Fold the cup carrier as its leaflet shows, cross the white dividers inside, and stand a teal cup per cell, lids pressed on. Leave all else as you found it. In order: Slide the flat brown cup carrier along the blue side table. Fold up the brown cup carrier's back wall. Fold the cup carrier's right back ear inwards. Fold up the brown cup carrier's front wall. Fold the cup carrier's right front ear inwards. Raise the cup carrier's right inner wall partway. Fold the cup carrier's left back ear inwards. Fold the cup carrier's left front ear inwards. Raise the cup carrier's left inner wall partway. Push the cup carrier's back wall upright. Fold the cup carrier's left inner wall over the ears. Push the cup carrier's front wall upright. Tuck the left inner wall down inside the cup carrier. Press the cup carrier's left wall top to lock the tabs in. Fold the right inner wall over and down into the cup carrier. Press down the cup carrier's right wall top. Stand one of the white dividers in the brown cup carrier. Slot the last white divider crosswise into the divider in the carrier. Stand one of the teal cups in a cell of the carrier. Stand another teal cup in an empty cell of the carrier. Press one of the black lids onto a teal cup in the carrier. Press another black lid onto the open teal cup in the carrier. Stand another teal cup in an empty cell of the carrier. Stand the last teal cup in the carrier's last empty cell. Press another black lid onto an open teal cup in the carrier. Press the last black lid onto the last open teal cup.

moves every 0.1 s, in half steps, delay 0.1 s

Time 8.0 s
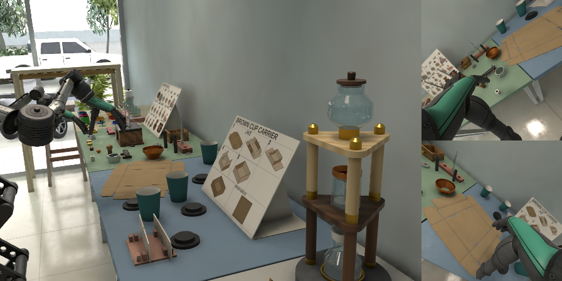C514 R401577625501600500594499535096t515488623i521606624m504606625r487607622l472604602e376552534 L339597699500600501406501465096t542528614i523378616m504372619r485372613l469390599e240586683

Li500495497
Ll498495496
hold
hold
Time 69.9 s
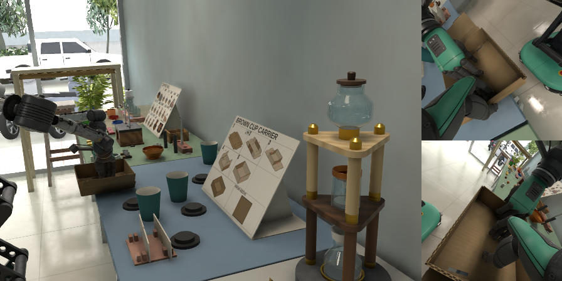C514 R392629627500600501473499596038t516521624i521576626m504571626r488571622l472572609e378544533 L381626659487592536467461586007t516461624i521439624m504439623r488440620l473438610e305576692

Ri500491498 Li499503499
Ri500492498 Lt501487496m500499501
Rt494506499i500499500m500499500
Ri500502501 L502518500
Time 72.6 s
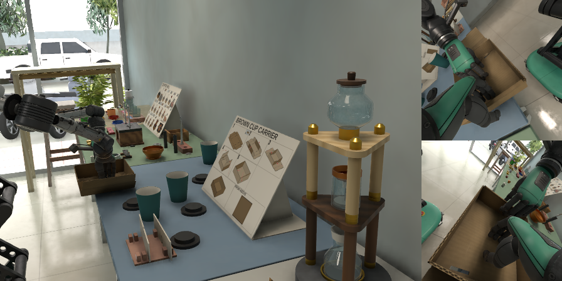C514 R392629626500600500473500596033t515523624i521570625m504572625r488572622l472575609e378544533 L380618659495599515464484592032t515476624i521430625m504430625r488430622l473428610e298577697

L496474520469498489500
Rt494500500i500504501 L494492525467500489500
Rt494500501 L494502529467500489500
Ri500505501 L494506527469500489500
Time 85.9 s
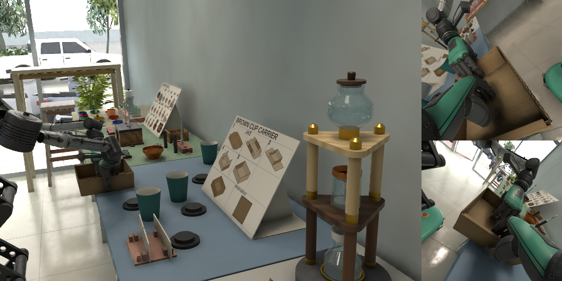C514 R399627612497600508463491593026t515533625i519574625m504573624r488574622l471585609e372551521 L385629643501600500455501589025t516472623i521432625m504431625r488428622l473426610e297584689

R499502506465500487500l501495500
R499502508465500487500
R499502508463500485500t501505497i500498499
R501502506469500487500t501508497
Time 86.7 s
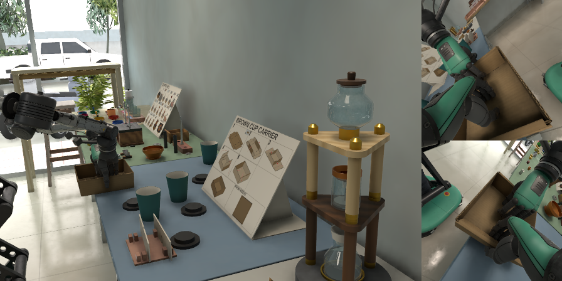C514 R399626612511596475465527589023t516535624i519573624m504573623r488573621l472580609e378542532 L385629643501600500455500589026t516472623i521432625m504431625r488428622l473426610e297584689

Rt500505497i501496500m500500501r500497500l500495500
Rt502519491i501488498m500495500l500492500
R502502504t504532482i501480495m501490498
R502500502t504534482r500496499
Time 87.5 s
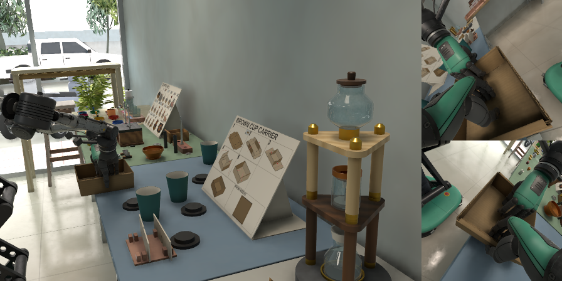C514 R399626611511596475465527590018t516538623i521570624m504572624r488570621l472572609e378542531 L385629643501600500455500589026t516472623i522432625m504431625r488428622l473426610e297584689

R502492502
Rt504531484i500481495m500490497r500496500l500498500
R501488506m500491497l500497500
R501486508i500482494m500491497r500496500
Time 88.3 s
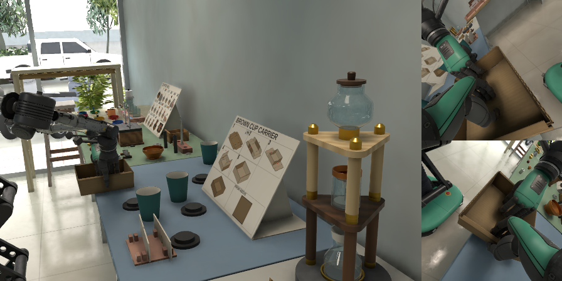C514 R400625610510596474465528589005t516545622i520564624m504565624r487565621l472566609e378541531 L385629643501600500455501589026t516473623i522433624m504432624r488428622l473426610e297584689

R499488510t505529484i500482494
Rm500491497l500499500
Ri499481493l500499500
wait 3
R501490508
hold
R501488510t505530483m501490495l500499500
R499488512
hold
R499490512
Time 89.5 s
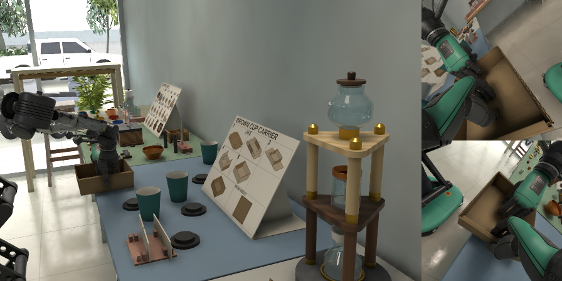C514 R400625610510596474465528589005t516545622i520564625m505564624r487564621l472564609e378541531 L385629643501600499455501589026t516473623i522433624m505431624r488428622l473426610e297584689

hold
hold
R499498510t504524488i500484495m500492497r501499500
R501508510t503519491i501487495m500493497
R501512510498500498500t503516493i501489496m500495498
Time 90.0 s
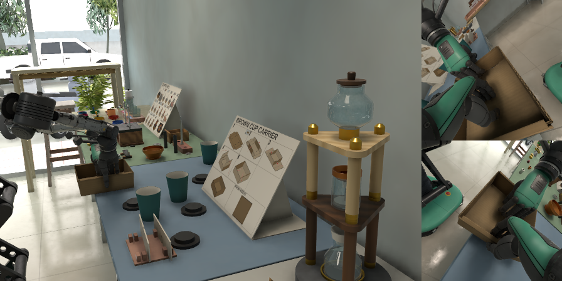C514 R400626611510596474465528589005t516543623i520563625m504563623r488564621l472564609e378542531 L385629643501600500455500589026t516472623i522432625m504431625r488428622l473426610e297584689

R499518508494500497500t502514494i500492497m500496498
R499524508488500497500t502513495i499494498m500498499r499500500
R499528506484500495500t502513496i499496499m500499500
R501526506481500494500t501515495i500497500m500502502e507494538
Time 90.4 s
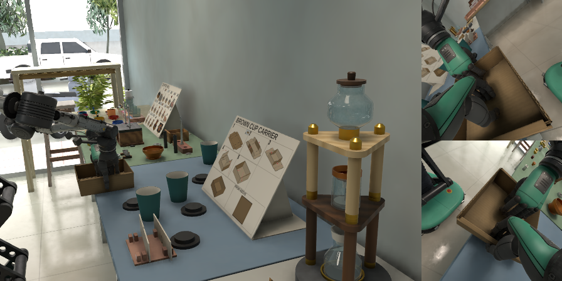C514 R399627611514593467466536587006t516540624i520561623m504561622r488564621l472564609e379542535 L385629643501600500455500589026t515472623i521432625m504431625r488428622l473426610e297584689

R500524504481500494500
Rt501516494
Rt500515495i500498500
hold
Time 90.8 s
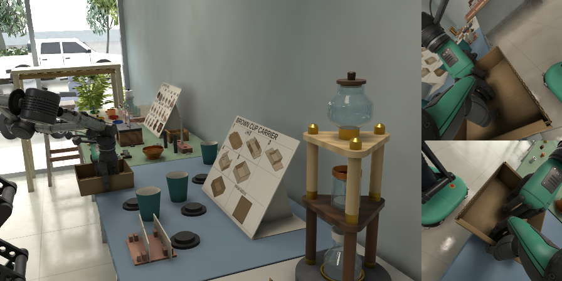C514 R399628611516591462467541585008t516539624i520560623m504563624r487564621l472564609e379540538 L385629643501600500455500589026t515472623i521432625m504431625r488428622l473426610e297584689

Ri500499500
L497522506
R502514502 L497486506
R502508502 L497444506
R502508502494498499500 L502410504t500503500i500498500m500499500
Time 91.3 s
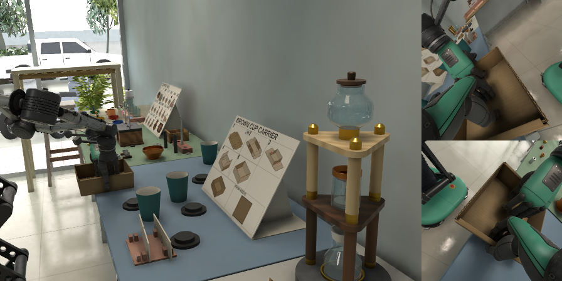C514 R400628611515591462467541585008t516539624i521561623m504564624r487564621l472564609e380540538 L385624644500600501455499589031t515476624i521430625m504430625r488428622l473426610e297583690

R500508502 L502404502
L505404506500496502500
R504510502 L509412515500488502500
R524510498 L519442532500470500500
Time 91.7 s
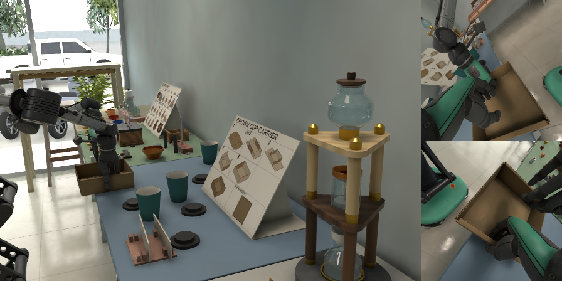C514 R400628612516591461467542585008t516540624i521562623m504564624r487564621l472564609e380540539 L385604645500600501451499587034t515478624i521428625m504429625r488428622l473426610e301578694

R548508496 L530472548500452500500
R561510491494502499500t501511496m500498499 L535490555500442500500
R567510488 L537496557500440500500
R565510486 L537498557500440500500
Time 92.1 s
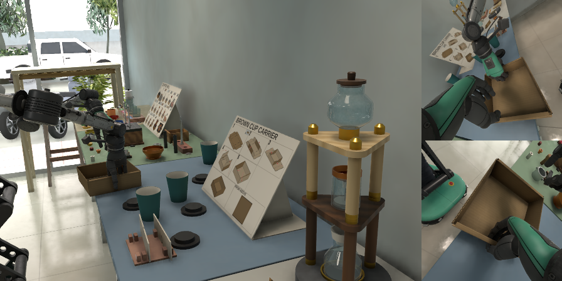C514 R411628611515591461467542585009t515541624i521562623m504566624r487567621l472564609e380542542 L392599656500600501421499561034t515478624i521428625m504429625r488428622l473426610e299577696

R563510486 L537498555500442500500
R567510486 L537496557500442500500
R565510488 L537496553500444500500
R565510488496504496500r500498500l500499500 L523500532502466500500
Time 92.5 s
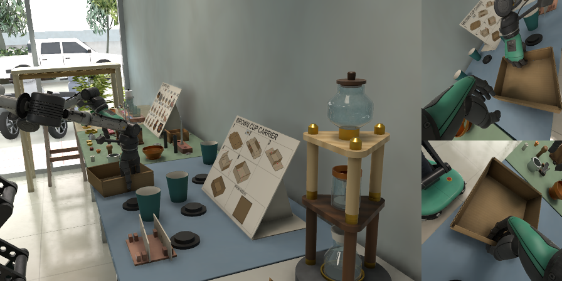C514 R423628609515591461466542584009t515540624i521562623m504566624r487567621l473565609e379544548 L400598668500600499402500522034t515478624i521428625m504429625r488428622l473426610e300577696

R561510489 L509502511502488500500
R541510488 L502502500
R519510492
hold
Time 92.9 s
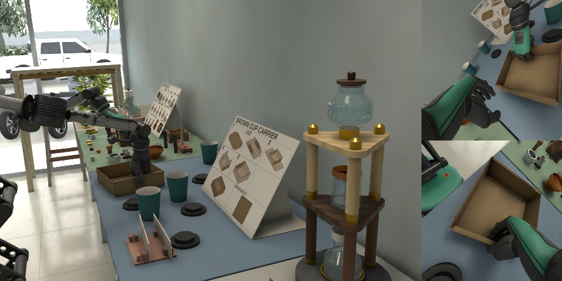C514 R431628608515591461467542585009t515540624i521561623m504566624r487568621l473565609e379546553 L400598670500600500401500516034t515478624i521428625m504429625r488428622l473426610e300577695

hold
Rt503512496l499498500
hold
hold
L504502502
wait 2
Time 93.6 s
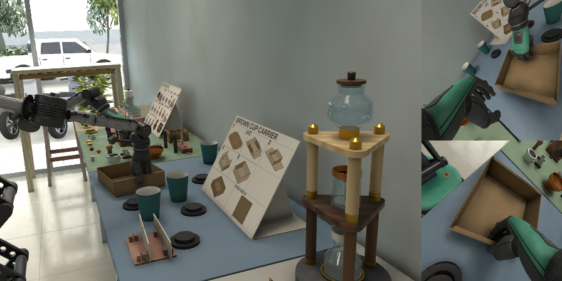C514 R431628608515591461467542585009t515540624i521561623m504566624r487568621l472565610e379546553 L401598670500600500401500517034t515478624i521428625m504429625r488428622l473426610e300577695

Rt504512496
hold
R502510498494492499500t502506498i500499500m500498500r500499500l500499500e499496512
R498512504494472499500t499500500i500499500m500499500r500499500l499500500e498498520
R495508507500468500500t500499500i500501500m500501500r500502500l500502500e497502512 L502502500
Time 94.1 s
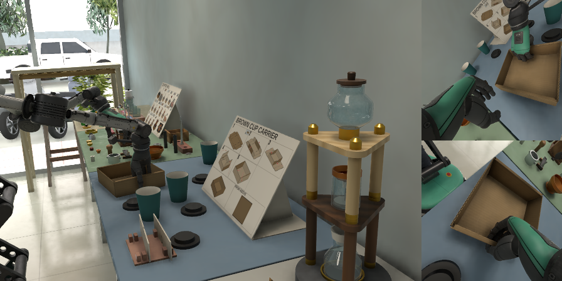C514 R431628609520591463456542579011t516537624i521561623m504564624r487567621l472565610e379545555 L401598669500600500401500517034t515478624i521428625m504429625r488428622l473426610e300577695

R496502502506482503500t499500499i500503500m500504500r500503500l500503500
R500496500515496509500t500500499m500505500r500504500l500503500
R504490496521500512500t500498500i500504501m500504501r500504500l500503500
R504488496519500510500t500489501i500509502m500506501r500505500l500507500
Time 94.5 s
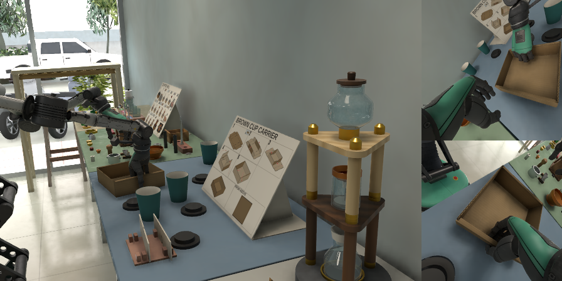C514 R431627609516595474451531581015t515537623i521564623m504569624r487571621l472568610e378547553 L401598670500600500401500517034t515478624i521428625m504429625r488428622l473426610e300577695

Rt500488501m500503501r500503500l500505500
R500498500502500502500i500505501m500501500r500500501
Rt500495500m500498500r500497501
Ri500498500
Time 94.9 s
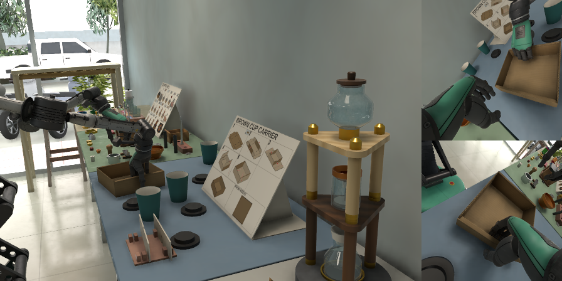C514 R431626609514597478450526582032t515525624i521572625m504571625r487572622l472573610e378547552 L401598670500600500401500517034t515478624i521428625m504429625r488428622l473426610e300577695

R498488498502502502500r500498500
R498466496508508505500t500499500
R497450494515512509500
R497446494517512511500
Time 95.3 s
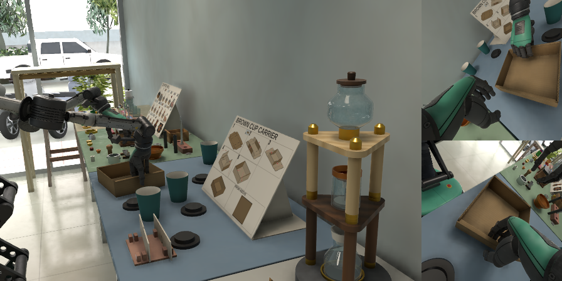C514 R430619609508599485454517587031t515524624i521570625m504570625r487570622l472573610e379546547 L401598670500600500401500517034t515478624i521428625m504429625r488428622l473426610e300577695

R499454492519510510500
R503468488523510510500
R506484481525512512500
R508494481527512512500e496514474
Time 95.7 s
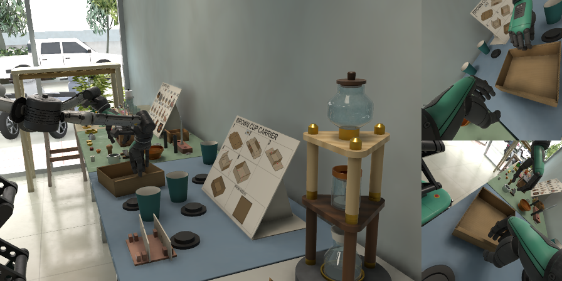C514 R430613607501600500460501591031t515524624i521570625m504570625r487570622l472573610e378546538 L401598670500600500401500517034t515478624i521428625m504429625r488428622l473426610e300577695

R510498481527510512500e494514480
R508500481527510512500
R505508486521508510500
R501522492
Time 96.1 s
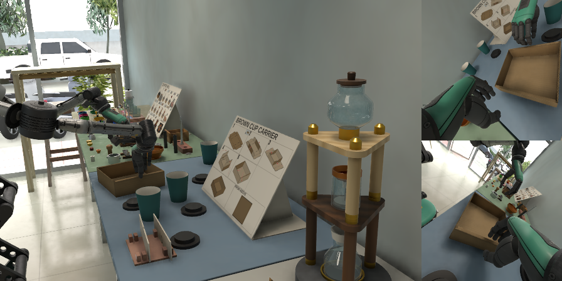C514 R432613604493598519467480592031t515524624i521570625m504570625r487570622l472573610e377550535 L401598670500600500401500517034t515478624i521428625m504429625r488428622l473426610e300577695

R500530500
R500530500
R500532498
R500540498i500501501m499500501
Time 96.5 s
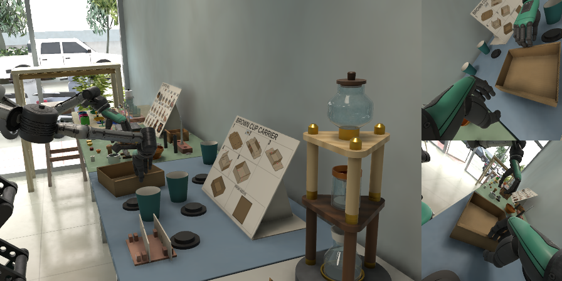C514 R432616604493597521467477592031t515524624i521569624m504570624r487570622l472573610e376552538 L400598670500600500401500517034t515478624i521428625m504429625r488428622l473426610e300577695

R500544498
R500542496
R500528496i500502502
R500504496490500499500m499500503
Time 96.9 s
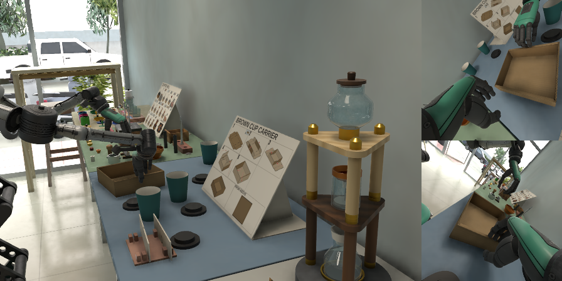C514 R432616604493597523467476591031t515524624i521569625m504570624r487570622l472573610e376553538 L400598669500600500401500517034t515478624i521428625m504429625r488428622l473426610e300577695

R500476498486502497500
R498448500477506494500m500500502e507452461
R494434499477514492500i500499499
R489444493484524495500m501500499
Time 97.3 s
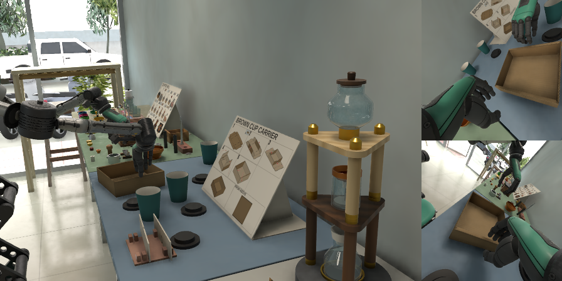C514 R431606603498600509474491596031t515524624i521570626m504570627r487570622l472573610e377545530 L401598670500600500401500517034t515478624i521428625m504429625r488428622l473426610e301578695

R489458491488530499500
R491464489490532499500
R491466491492532499500
R489466491494530501500
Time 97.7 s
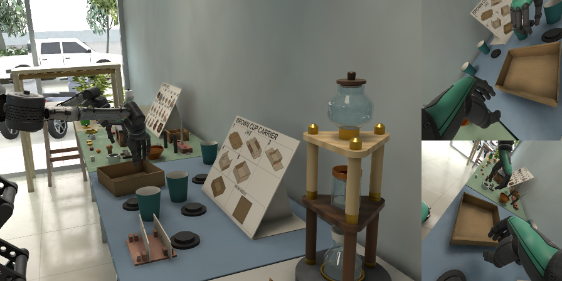C514 R430599601500600502495498600031t515524624i521570625m504570626r487570622l472573610e374538519 L401598670500600500401500517034t515478624i521428625m504429625r488428622l473426610e300577695

R491472493496524500500
R496486496
R500498500498502500500
hold
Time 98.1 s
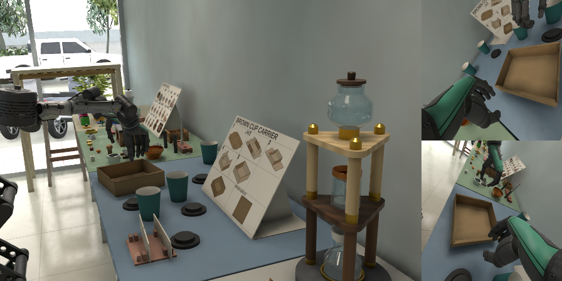C514 R428596600500600500506500600031t515524624i521570625m504570626r487570622l472573610e373536515 L401598670500600500401500517034t515478624i521428625m504429625r488428622l473426610e300577695

R500500500500500500500
hold
hold
hold
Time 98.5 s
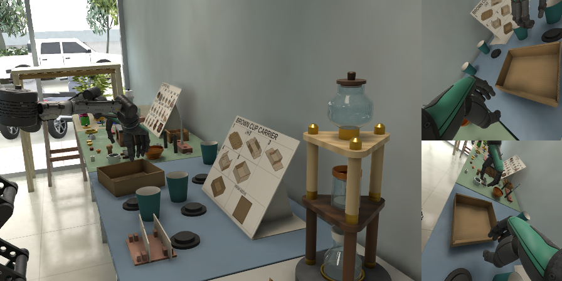C514 R428596600500600500506500600031t515524624i521570625m504570626r487570622l472573610e373536515 L401598670500600500401500517034t515478624i521428625m504429625r488428622l473426610e300577695

hold
R498498498
hold
hold
hold
